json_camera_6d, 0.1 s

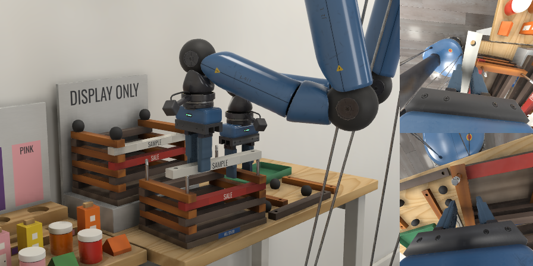R 99 95 1584, 1 98 19, -75 14 -65, 46. L -2 66 1322, 1 98 20, -67 -14 73, 23. Base. Camera 1323, -1 -98 -19
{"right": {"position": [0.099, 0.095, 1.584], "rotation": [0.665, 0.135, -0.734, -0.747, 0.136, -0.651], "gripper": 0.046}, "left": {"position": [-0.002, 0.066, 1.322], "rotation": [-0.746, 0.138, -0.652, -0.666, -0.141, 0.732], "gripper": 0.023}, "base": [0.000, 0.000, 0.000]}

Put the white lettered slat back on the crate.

{"right": {"position": [0.102, 0.077, 1.582], "rotation": [0.691, 0.131, -0.711, -0.723, 0.141, -0.676], "gripper": 0.046}, "left": {"position": [-0.002, 0.065, 1.322], "rotation": [-0.745, 0.138, -0.652, -0.666, -0.144, 0.732], "gripper": 0.000}, "base": [0.000, 0.000, 0.000]}
